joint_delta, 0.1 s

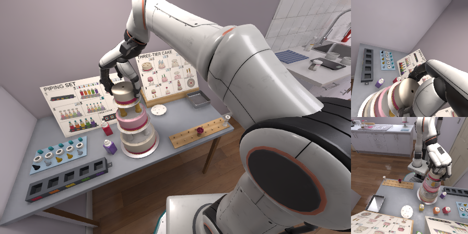R joints -27 -2 87 4 81 -71, 471 335 1151, 1 1 -100, 33 95 1, 80, tips 21 16 177, 34 117 178, 9 117 178, -14 61 79, -31 59 72. Torso joints 392. Base. Camera 22 154 1459, 70 -3 -72, -5 -100 0

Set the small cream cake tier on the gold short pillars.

R500498508504493500485t501527497i499486499m500488498r500500500l501500500 B500500500
